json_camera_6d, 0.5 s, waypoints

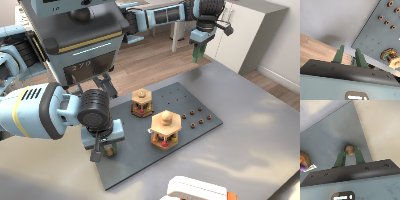R -134 166 539, -1 71 71, -95 21 -22, 27. L 203 -180 697, -1 70 71, -69 51 -51, 35. Base. Camera 531, 1 -71 -71
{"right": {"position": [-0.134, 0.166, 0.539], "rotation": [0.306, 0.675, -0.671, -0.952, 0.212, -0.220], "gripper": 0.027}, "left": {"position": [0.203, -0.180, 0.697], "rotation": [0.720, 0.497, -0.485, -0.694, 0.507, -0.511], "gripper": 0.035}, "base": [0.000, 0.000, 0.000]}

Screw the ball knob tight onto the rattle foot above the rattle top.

{"right": {"position": [-0.121, 0.133, 0.540], "rotation": [0.309, 0.669, -0.676, -0.951, 0.211, -0.226], "gripper": 0.000}, "left": {"position": [0.202, -0.179, 0.697], "rotation": [0.713, 0.497, -0.494, -0.701, 0.503, -0.505], "gripper": 0.035}, "base": [0.000, 0.000, 0.000]}
